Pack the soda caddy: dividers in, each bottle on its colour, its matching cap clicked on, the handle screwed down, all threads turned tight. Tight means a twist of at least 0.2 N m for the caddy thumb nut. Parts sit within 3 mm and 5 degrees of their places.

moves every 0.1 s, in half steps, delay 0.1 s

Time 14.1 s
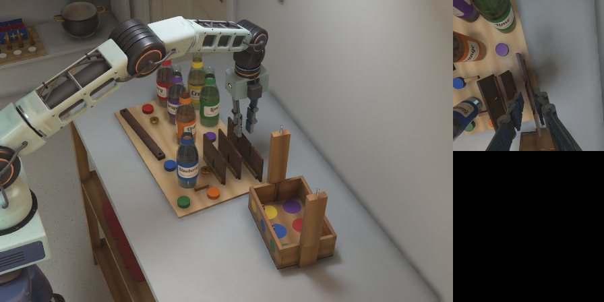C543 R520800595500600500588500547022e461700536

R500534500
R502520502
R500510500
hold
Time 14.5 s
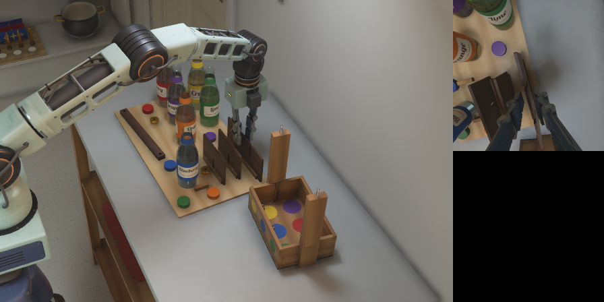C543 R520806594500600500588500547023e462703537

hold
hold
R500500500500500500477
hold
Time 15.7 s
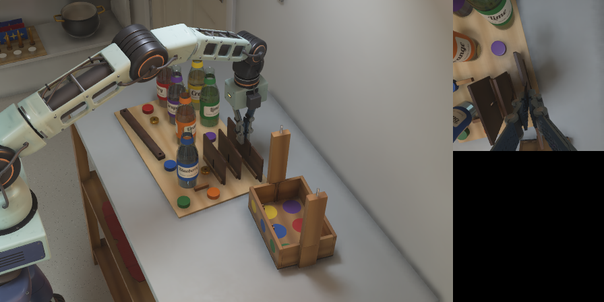C543 R520806594500600500588500547004e462703537

R499448490500502500500
R497446473500508500500
R500444454500514502500
R504438436500516502500
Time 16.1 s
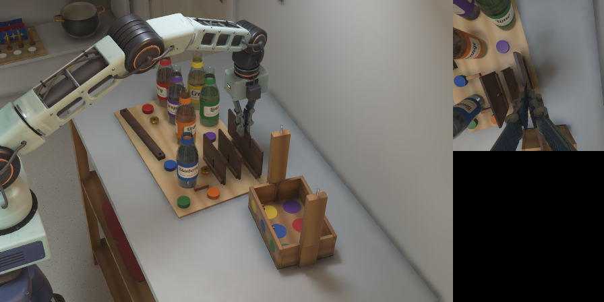C543 R520796591500600501590500543003e461696534

R511438425500514500500
R518446420500510500500
R518462416498506502500
R513476409
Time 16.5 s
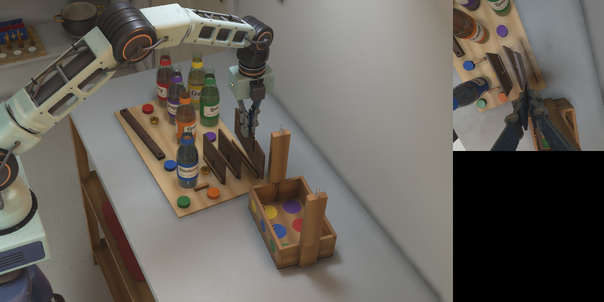C543 R523784574500600501594499535003e459683524

R510486404500502502500
R510494404
R519504408500502502500
R533512411498502500500
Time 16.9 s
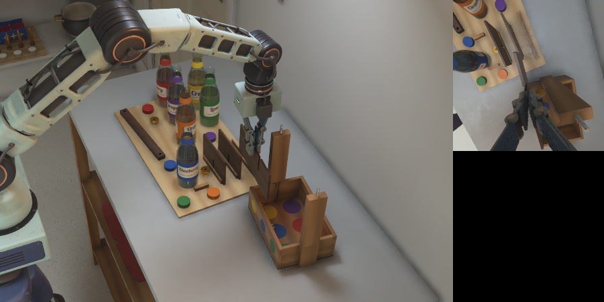C543 R525781554499600501594500533003e458675512

R546516417498502500500
R555518424498504500500
R554518438
R542514455
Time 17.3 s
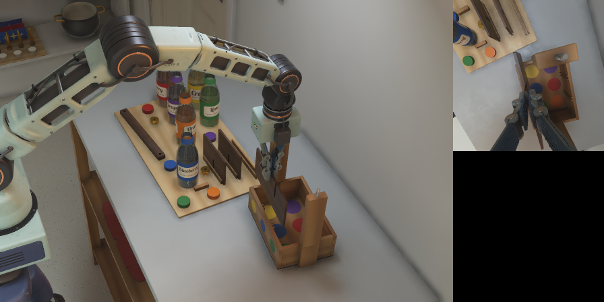C543 R536785536499600500595501531003e462678504

R525510473
R511508489
R502506498
hold
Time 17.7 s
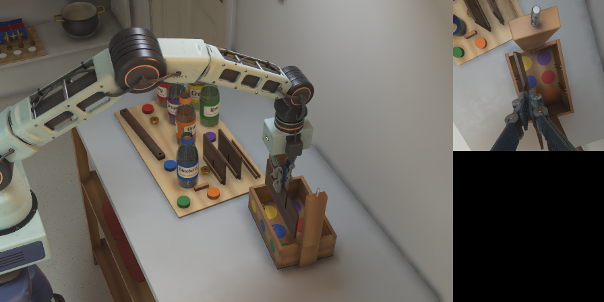C543 R541787531499600500595501531003e466682501

hold
R500500500
hold
hold
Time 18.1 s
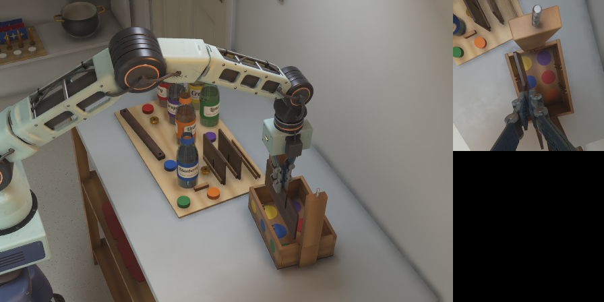C543 R540787531500600500595500531003e466682502

hold
R523502509
R544504515
R541506513500500498500
